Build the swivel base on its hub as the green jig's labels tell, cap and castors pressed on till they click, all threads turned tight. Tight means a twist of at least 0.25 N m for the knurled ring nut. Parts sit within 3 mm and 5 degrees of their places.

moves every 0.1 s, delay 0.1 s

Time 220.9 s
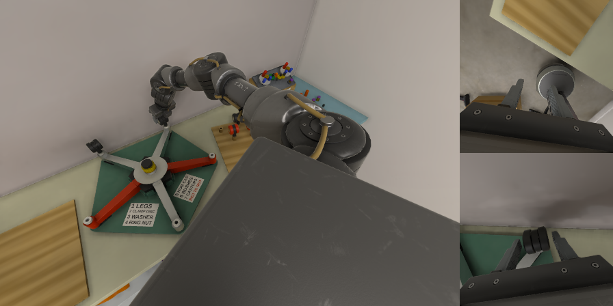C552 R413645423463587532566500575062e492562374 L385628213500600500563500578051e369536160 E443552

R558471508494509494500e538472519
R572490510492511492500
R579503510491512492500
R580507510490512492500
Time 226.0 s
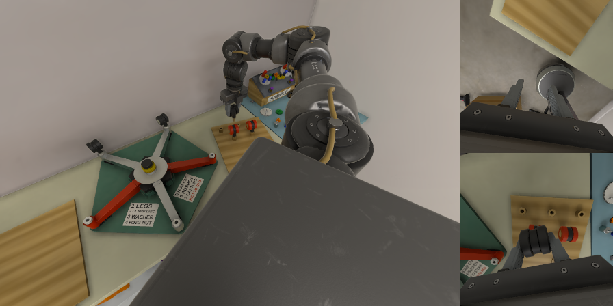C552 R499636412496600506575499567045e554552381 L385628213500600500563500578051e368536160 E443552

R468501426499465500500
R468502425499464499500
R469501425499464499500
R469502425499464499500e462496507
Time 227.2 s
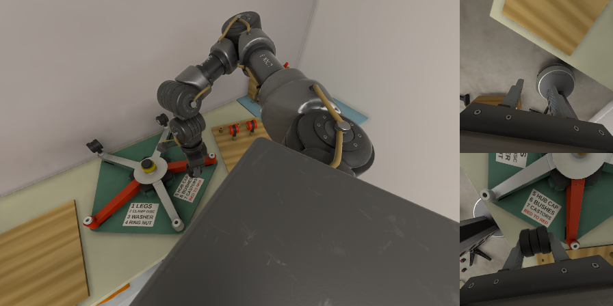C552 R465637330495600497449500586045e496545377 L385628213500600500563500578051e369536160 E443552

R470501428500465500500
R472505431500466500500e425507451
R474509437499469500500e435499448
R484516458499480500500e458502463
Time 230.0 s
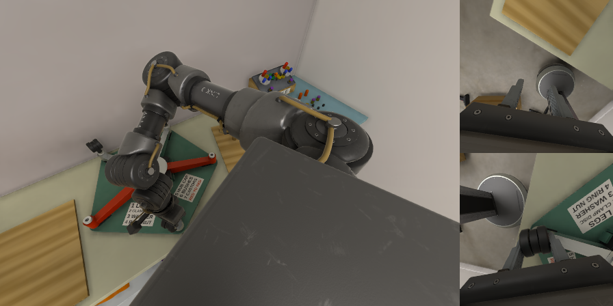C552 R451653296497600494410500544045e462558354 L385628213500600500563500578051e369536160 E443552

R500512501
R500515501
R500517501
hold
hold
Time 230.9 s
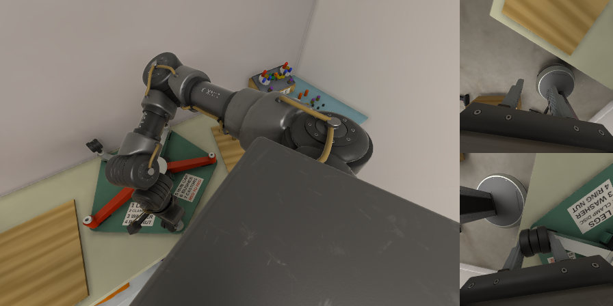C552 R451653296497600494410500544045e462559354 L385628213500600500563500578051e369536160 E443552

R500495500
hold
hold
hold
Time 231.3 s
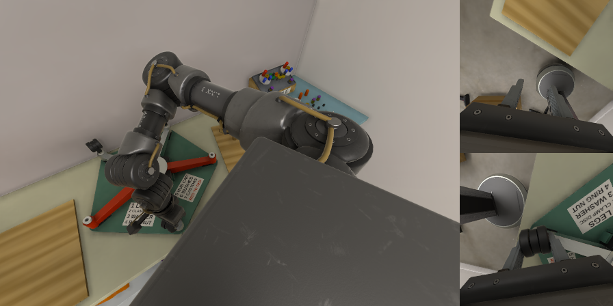C552 R451653296497600494410500544045e463559354 L385627213500600500563500578051e369536160 E443552

R500498500
R500500500500500500517
R500501500
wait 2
R500498500
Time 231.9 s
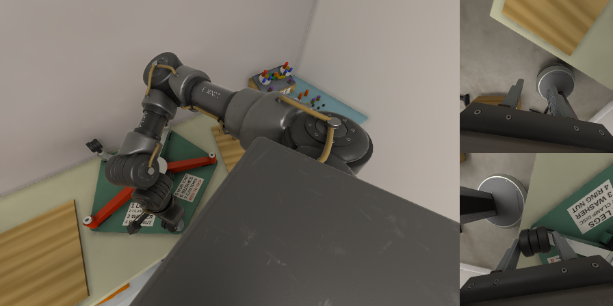C552 R451653296497600494410500544062e462559354 L385628213500600500563500578051e369536160 E443552

R501486500e498484500
R501470501500501500500
R505456510501506500500
R511452523501513500500
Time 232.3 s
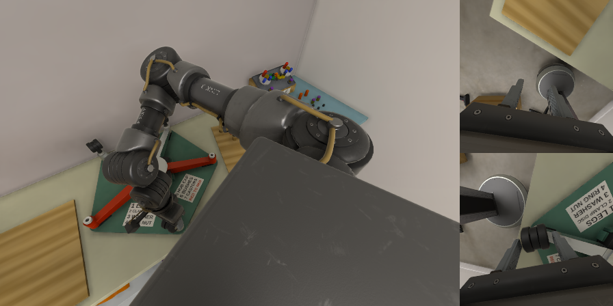C552 R451647296497600494411500545062e463550355 L385628213500600500563500578051e369536160 E443552

R519464542500523500500
R526482558500532500500
R530498567500538499500e569495545
R531503569501539499500e574498541
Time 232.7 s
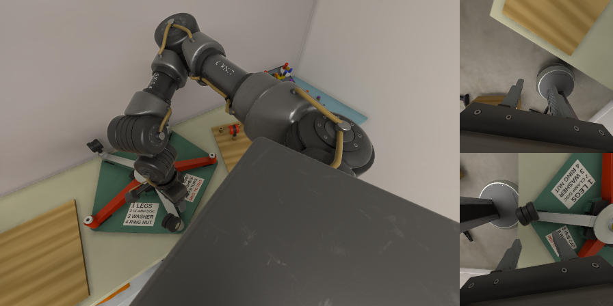C552 R458635313495600496429500570062e482542370 L385628213500600500563500578051e369536160 E443552

R531505567501539499500e576500534
R531505567501539499500e579501528
R530504566500539499500
R531505567500539498500
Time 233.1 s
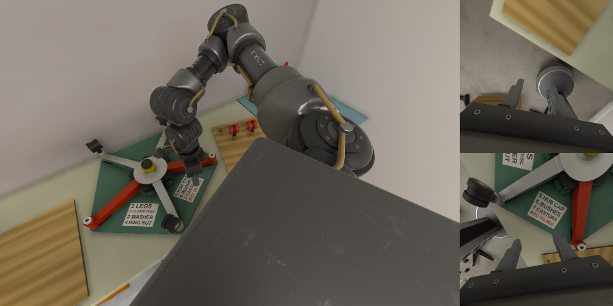C552 R470637338495600499472500596062e512542382 L385628213500600500563500578051e369536160 E443552

R531505568500539498500
R531505567501538499500
R531504567501538499500
R530504566500538499500e547503497
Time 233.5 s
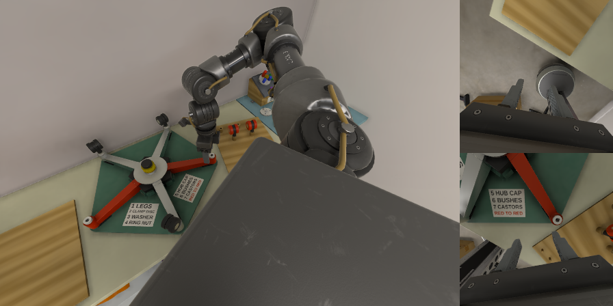C552 R481639363497600500523500597062e537545383 L385628213500600500563500578051e369536160 E443552

R530504566500538499500
R530505567500539499500
R531506566500539499500
R530506566500538499500
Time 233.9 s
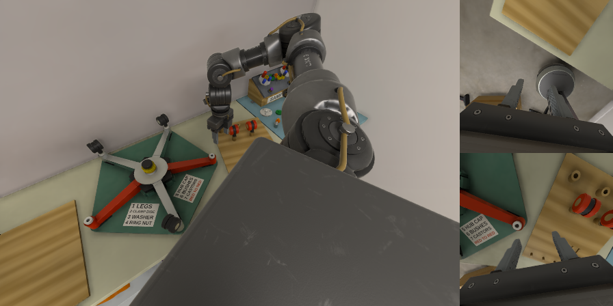C552 R492641388499600500567501574062e549547382 L385629213500600500563500578051e369537160 E443552

R529509562500536499500
R525513555500532499500
R516518536500521499500
R506519518501510500500
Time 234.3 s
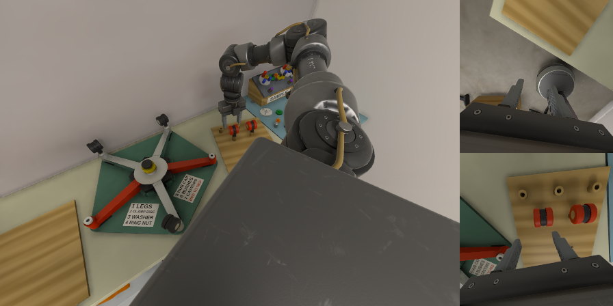C552 R503645411500600500593500537062e549550382 L385629213500600500563500578051e369537160 E443552

R500514505501502500500
hold
R499501499500500500500
R499500499e498496501
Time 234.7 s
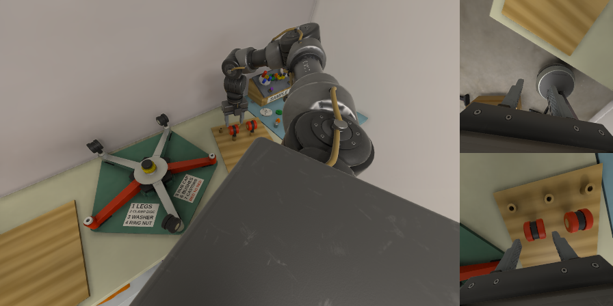C552 R504650413500600500595500532062e548551382 L385629213500600500563500578051e369537160 E443552

hold
hold
hold
hold
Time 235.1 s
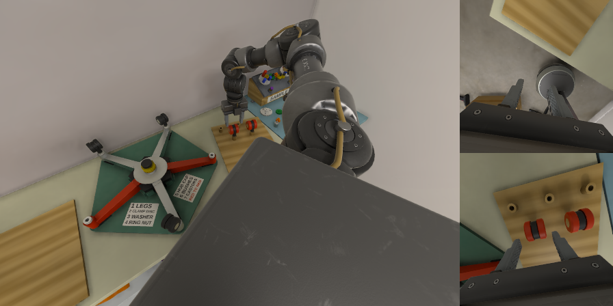C552 R504649413500600500595500532062e548550382 L385628213500600500563500578051e369536160 E443552

R500514500
R499528500500499500500
R499535500
R499530501
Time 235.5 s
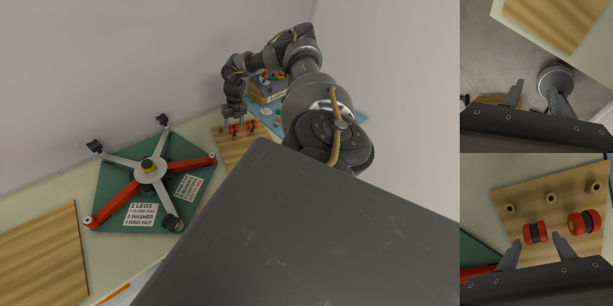C552 R503657413500600500594500533062e544553383 L385628213500600500563500578051e369536160 E443552

R500519500
hold
R500501499
hold
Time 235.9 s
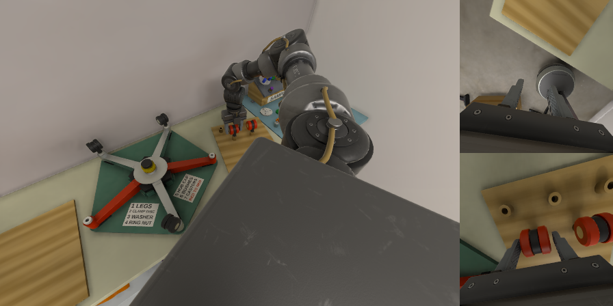C552 R503662413500600500594500533062e543556383 L385628213500600500563500578051e369536160 E443552

R500500500500500500471
hold
hold
hold
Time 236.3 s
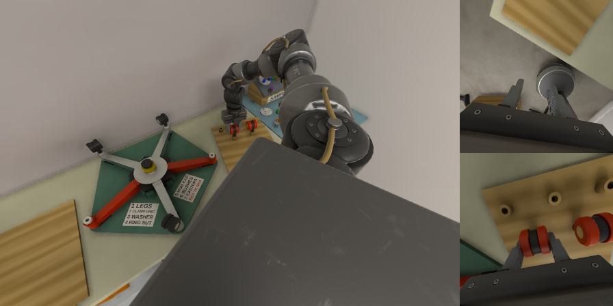C552 R503662413500600500594500533046e543556383 L385628213500600500563500578051e369536160 E443552

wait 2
R500496499504500501500
R500491498507500502500
R500480498
R498471495502497501500
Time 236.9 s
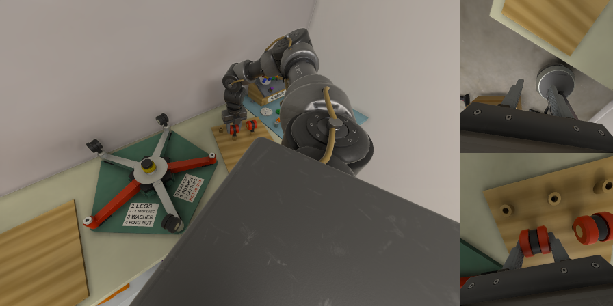C552 R504660413498600505594500533045e548554382 L385628213500600500563500578051e369536160 E443552

R487466481500486500500
R474467464500473500500e502485500 Le500501500
R464472451500463500500e494484501
R461476446500459500500
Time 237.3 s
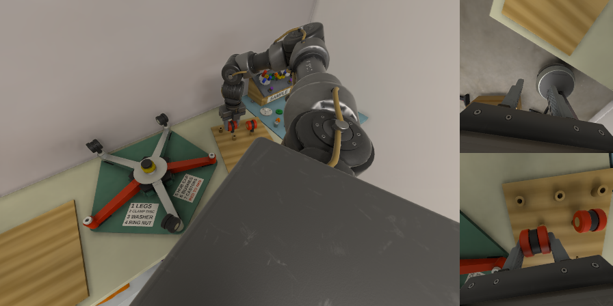C552 R497648404496600506585500553045e549549382 L385628213500600500563500578051e369536160 E443552

R461480444500458499500
R462482444499458499500
R463488447499459500500
R467495453499464500500
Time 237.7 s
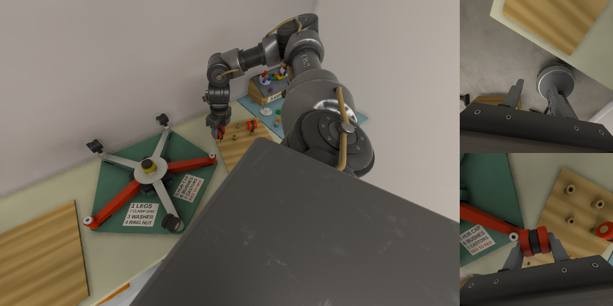C552 R483641384495600504545499589045e540545383 L385628213500600500563500578051e369536160 E443552

R478506469499476500500e474500502
R489513485e483502501
R498513497
hold
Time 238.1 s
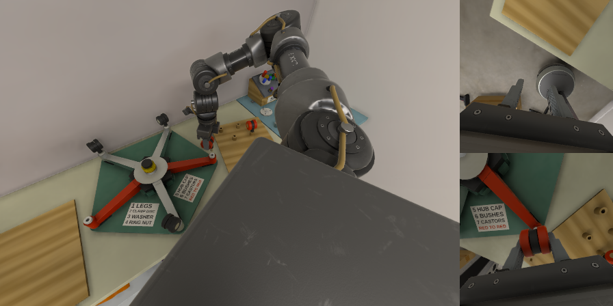C552 R476643373494600501519500598045e533546384 L385628213500600500563500578051e369536160 E443552

hold
R501500500
hold
hold
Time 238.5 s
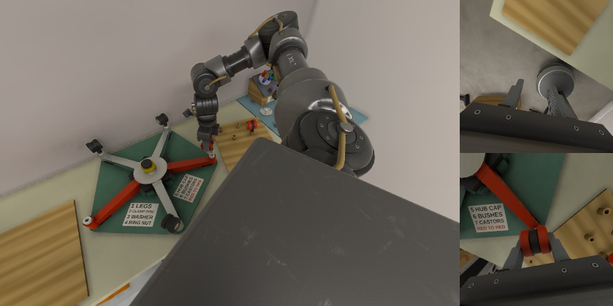C552 R476644373494600501519500598045e533546384 L385628213500600500563500578051e369536160 E443552

hold
hold
hold
R499507500
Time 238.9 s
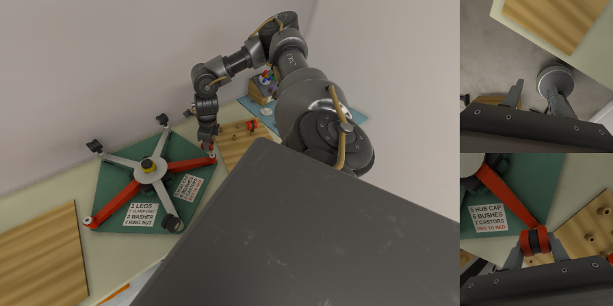C552 R476644373494600501519500598045e533546384 L385628213500600500563500578051e369536160 E443552

R499513500
R499516500
R500514500
R500513500
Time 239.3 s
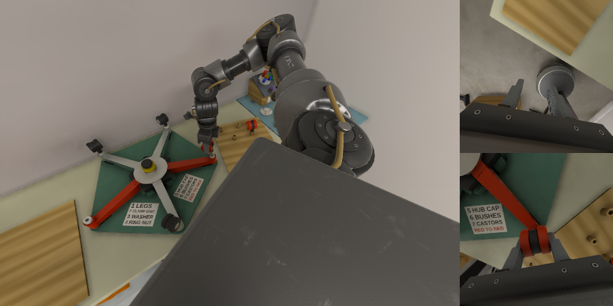C552 R476648373494600501519500598045e531549384 L385628213500600500563500578051e369536160 E443552

R501512500
R500512500
R500511500
R500508500
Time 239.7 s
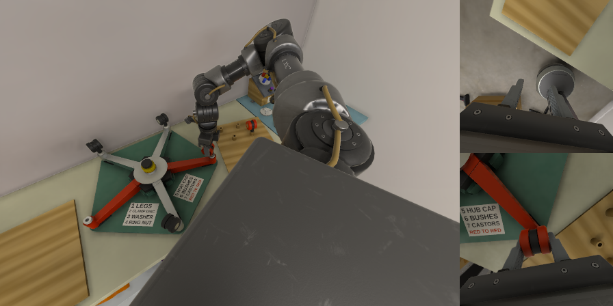C552 R476653373494600501519500598045e530551384 L385628213500600500563500578051e369536160 E443552

hold
hold
hold
R501508501
R501512501
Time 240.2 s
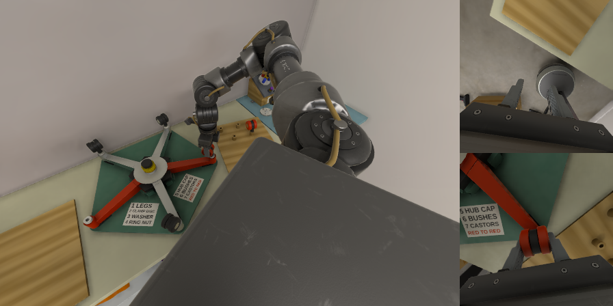C552 R476654374494600501519500598045e530551384 L385628213500600500563500578051e369536160 E443552

R501515501
R500517501
hold
hold
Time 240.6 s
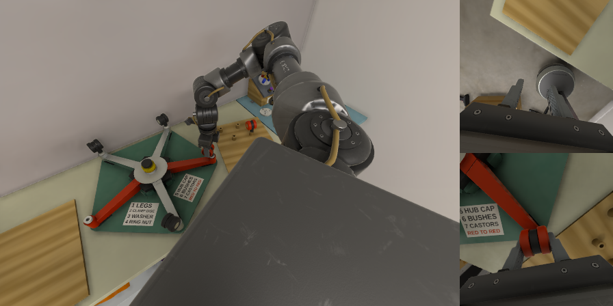C552 R475654375494600501519500598046e529552385 L384628214500600500563500578051e368537161 E443552

R500511500
R500505500
R501500500
R500496500
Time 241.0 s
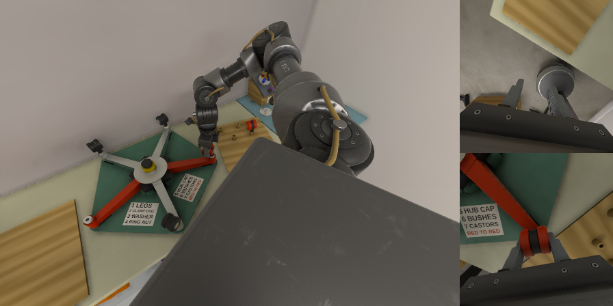C552 R476654374494600501519500598045e530551384 L385628213500600500563500578051e369536160 E443552

R500495500
hold
hold
hold
R500498499
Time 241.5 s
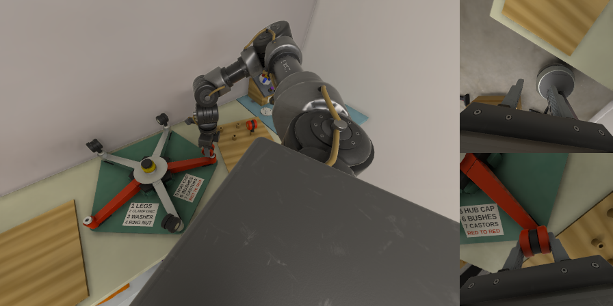C552 R476654373494600501519500598045e530551383 L385628213500600500563500578051e369536159 E443552

R500500499500500500517e497497500
hold
hold
hold
R501499500
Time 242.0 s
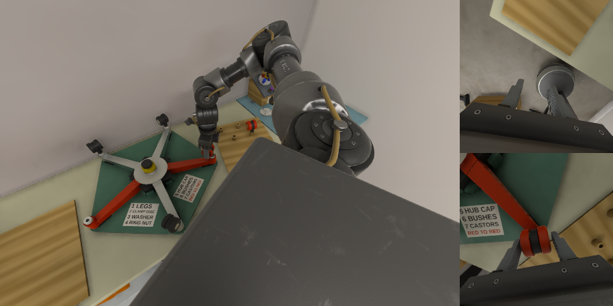C552 R476654373494600501519500598062e530551384 L385628213500600500563500578051e369537160 E443552

R501487500
R502473502500501500500
R509459508500505501500
R519456518501511502500
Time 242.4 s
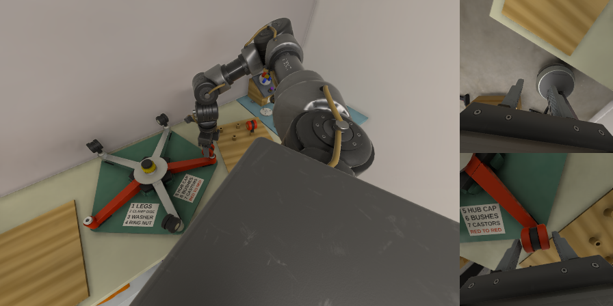C552 R476648374494600501520500598062e534547383 L385628213500600500563500578051e369536160 E443552

R534468530501519503500
R544486541502526504500
R551500548502530505500
R552506550503530505500
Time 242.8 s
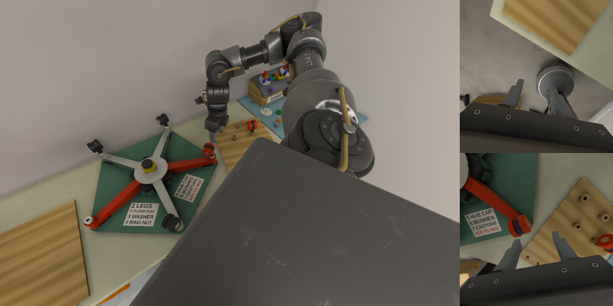C552 R489637386490599505544500590062e555547381 L385628213500600500563500578051e369537160 E443552

R552507549503530504500
R551506548504530503500
R552506548504531503500
R552507548505530503500
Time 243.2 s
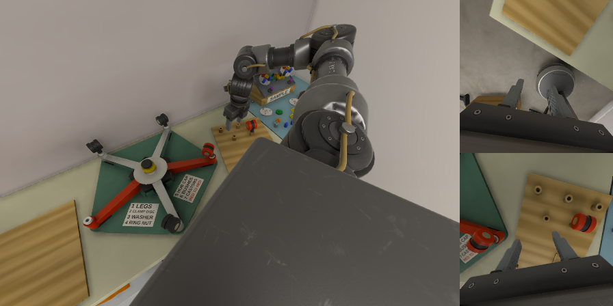C552 R508640404488598513575500566062e571551375 L385628213500600500563500578051e369536160 E443552

R549511546505528502500
R543515540505524502500
R527519526503516501500
R513519512
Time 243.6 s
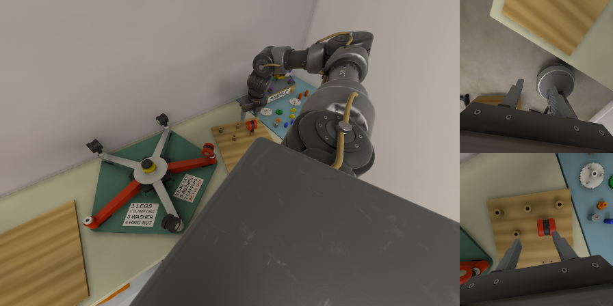C552 R525644421491597522593500536062e576552372 L385628213500600500563500578051e368536160 E443552

R501513503
hold
R499501499
hold
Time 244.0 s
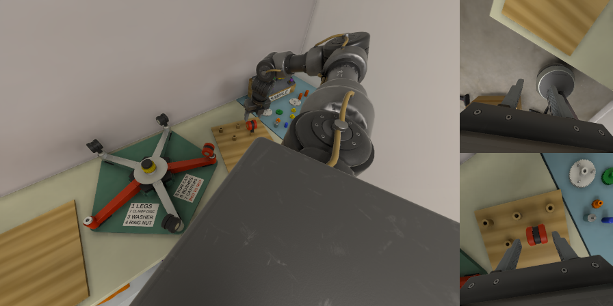C552 R527648423492597523594500533062e575553373 L385628213500600500563500578051e369536160 E443552

hold
hold
hold
R500515499500501500500
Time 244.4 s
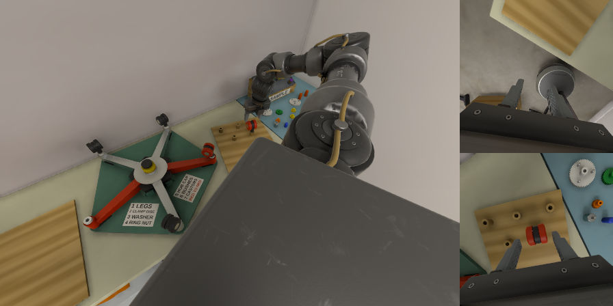C552 R527649422492597523594500533062e575553372 L385628213500600500563500578051e369536160 E443552

R500529499
R501536499
R500530500
R500518500
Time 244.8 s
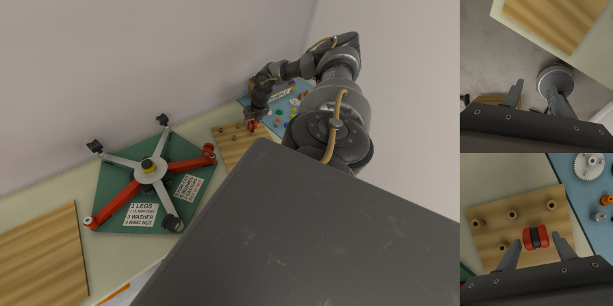C552 R527660422492597523595500532062e571554375 L385628213500600500563500578051e369536160 E443552

R499508499
hold
hold
hold
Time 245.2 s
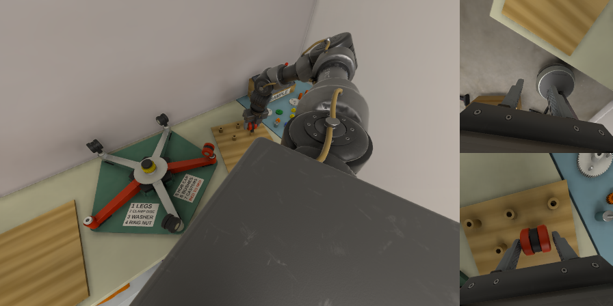C552 R527662422492597523595500532062e569555375 L385628213500600500563500578051e369537160 E443552

R501500501500500500471
hold
hold
hold
hold
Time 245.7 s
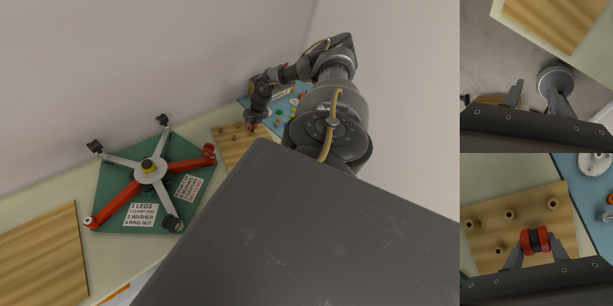C552 R527662422492597523595500532045e569555375 L385628213500600500563500578051e369536160 E443552

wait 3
R500496498503500501500
R500491497506500502500
R500478497506500502500
R497465497503499501500
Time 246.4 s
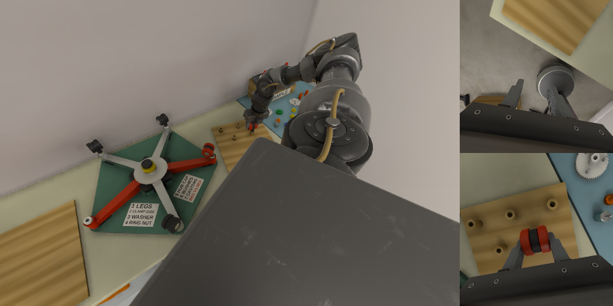C552 R527659421491595528595500532045e574554373 L385628213500600500563500578051e369536160 E443552

R485453492500497500500
R470450485500494500500
R452460477500491500500
R440475470500489499500
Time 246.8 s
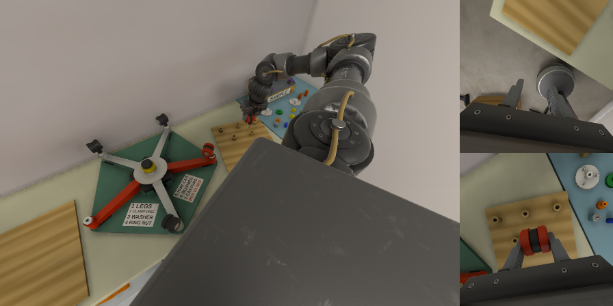C552 R518642417488595529592500538045e577552372 L385628213500600500563500578051e369537160 E443552

R433487466499488499500
R432493465499487500500
R432495464500487500500e449494520
R433495463500487500500e444493517
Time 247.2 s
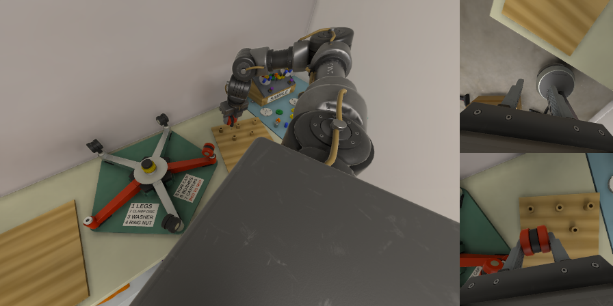C552 R493638404484595526585500553045e561551379 L385628213500600500563500578051e369537160 E443552

R434494462500487500500e441492515
R434494461500487500500e439494511
R434493460500487501500e437493508
R435494459500487501500e435493504
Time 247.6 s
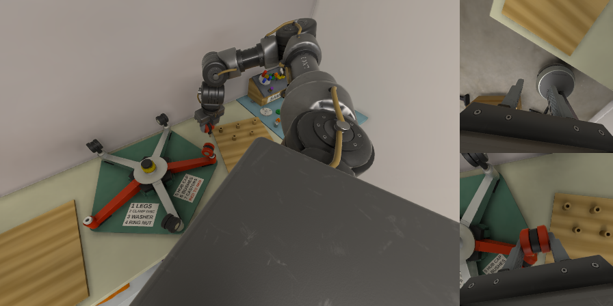C552 R468636389480595523575499566045e538548383 L385628213500600500563500578051e369536160 E443552

R437494457499487500500e434493499
R438494456499487500500
R439494455500487500500
R439493454500487500500
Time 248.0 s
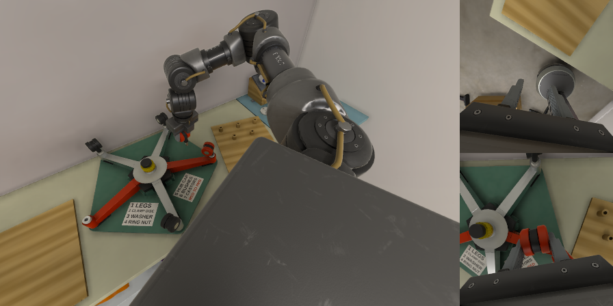C552 R445632373477595519563500578045e513544382 L385627213500600500563500578051e369535159 E443552

R439494452500487501500e434497482
R441494451500487501500e437496478
R442494450500487501500e439496474
R444496450500487500500e442496470
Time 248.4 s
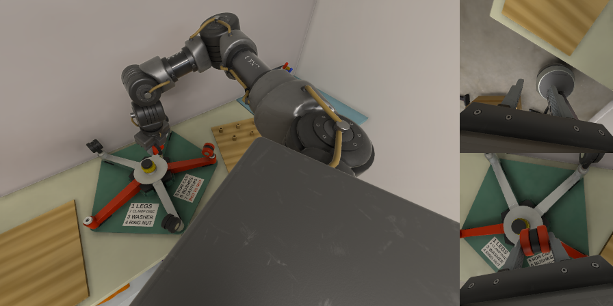C552 R422632354474595515549500587045e489545374 L385628213500600500563500578051e369536160 E443552

R444494449500487500500
R445494447500487500500
R446493446500487501500
R448494446500487501500e452499457
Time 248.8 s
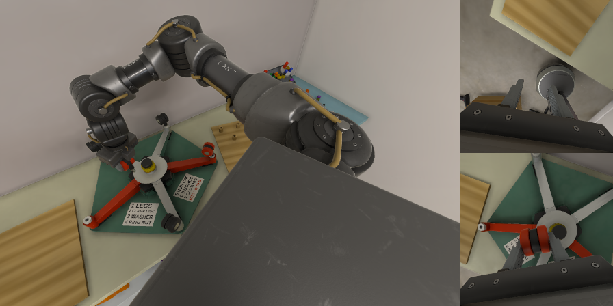C552 R401629335472595510533500594045e468543360 L385627213500600500563500578051e369536160 E443552

R449494446500487501500e455498454
R448494444500487500500e457497449
R449498444500488500500e459501444
R451505446500488501500e463506443
